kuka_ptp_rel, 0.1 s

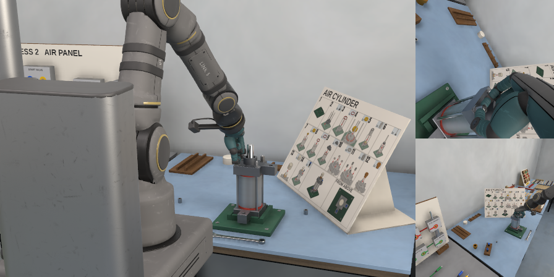R joints -4 13 -14 126 45 6 -61, 482 -56 951, 1 -17 -99, 99 10 -1, 0, tips 16 30 91, 15 47 93, 6 37 53. Torso joints 582. Base. Camera -850 -481 1414, 90 34 -27, 35 -94 -2

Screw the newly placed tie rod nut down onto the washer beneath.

PTP_REL {A1 -10.03, A2 2.61, A3 -9.46, A4 0.12, A5 -1.46, A6 0.18, A7 7.50}
